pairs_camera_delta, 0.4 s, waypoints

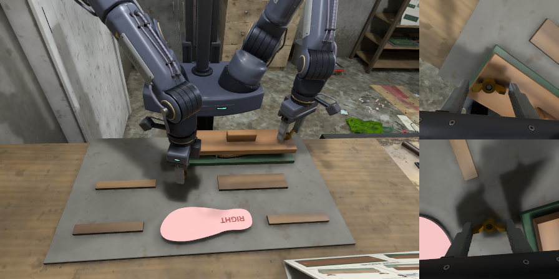R -73 84 653, -6 72 69, 15 -68 72, 51. L 245 -22 746, -7 72 69, -82 35 -45, 62. Base. Camera 578, 6 -72 -69

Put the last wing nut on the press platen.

R: position x=+24 y=-96 z=+29 rotation rx=+1.2 ry=-13.8 rz=-12.5 grip=-12 | L: position x=+0 y=+0 z=+0 | base forward=+0 left=+0 turn_left=+0.0
